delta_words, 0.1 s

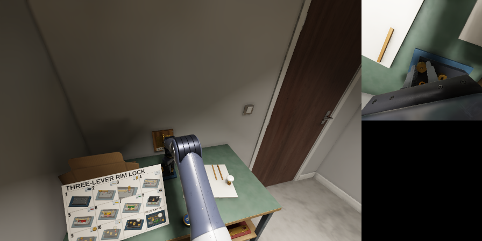R -62 716 647, 0 100 -1, -63 -1 -77, 25. Base. Camera 776, 0 47 88, 100 0 0

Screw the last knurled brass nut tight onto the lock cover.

R left 1 cw 1 close 12 B500500500
